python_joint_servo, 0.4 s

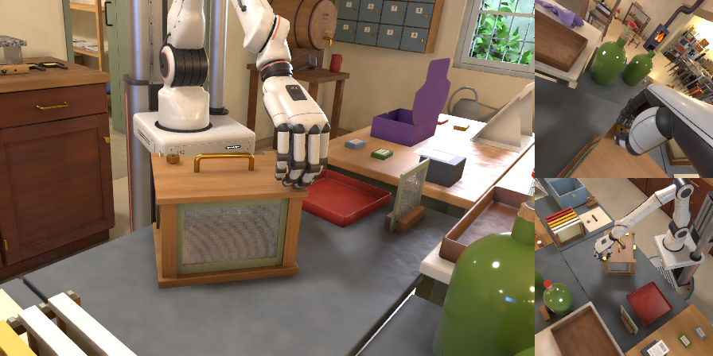R joints -3 6 122 -6 19 -4, 612 46 952, -1 0 -100, 100 4 -1, 17, tips 22 49 176, 31 86 178, 5 88 178, -18 83 173, -39 85 155. Torso joints 496. Base. Camera 1295 -445 1282, -79 48 -38, 49 87 8
arm.servo_j([-0.045, 0.097, 2.129, -0.097, 0.327, -0.063])
arm.gripper.move(0.017)
arm.move_thumb(0.022, 0.049, 0.176)
arm.move_index(0.031, 0.086, 0.178)
arm.move_middle(0.005, 0.088, 0.178)
arm.move_ring(-0.018, 0.083, 0.173)
arm.move_little(-0.039, 0.085, 0.155)
torso.move(0.496)
base.move(0.000, 0.000, 0.000)

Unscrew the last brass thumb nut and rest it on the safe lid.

arm.servo_j([0.028, 0.117, 2.111, 0.427, 0.394, -0.829])
arm.gripper.move(0.002)
arm.move_thumb(0.018, 0.051, 0.175)
arm.move_index(0.030, 0.082, 0.177)
arm.move_middle(0.006, 0.085, 0.177)
